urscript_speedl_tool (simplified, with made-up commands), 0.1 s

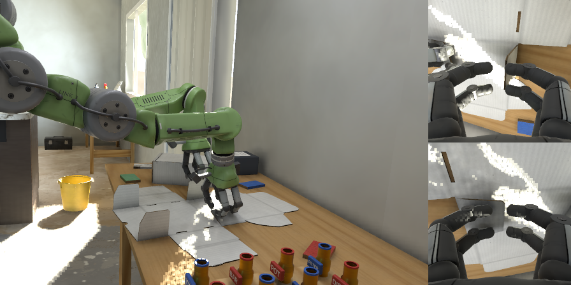R 38 352 951, 3 97 25, -52 -20 83, 18, tips 19 -17 131, 18 17 131, -18 17 131, -18 -16 130. L -26 306 1066, 16 98 -15, -48 21 85, 15, tips 18 14 129, 18 -17 131, -18 -17 131, -18 16 130. Base. Camera 372, 1 17 99, 100 -6 0

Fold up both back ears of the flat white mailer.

right: speedl(in_tool([-0.012, -0.041, -0.081, -0.04, 0.14, 0.03]), a=5)
right: rq_move(216)
right: set_thumb([0.000, -0.009, 0.002])
right: set_index([0.000, 0.000, 0.000])
right: set_middle([0.000, 0.000, 0.000])
right: set_ring([0.000, 0.000, 0.000])
left: speedl(in_tool([-0.004, -0.028, 0.037, 0.03, -0.13, 0.02]), a=5)
left: rq_move(215)
left: set_thumb([0.000, 0.014, 0.000])
left: set_index([0.000, 0.000, 0.000])
left: set_middle([0.000, 0.000, 0.000])
left: set_ring([0.000, 0.000, 0.000])
set_base([0.000, 0.000, 0.00])
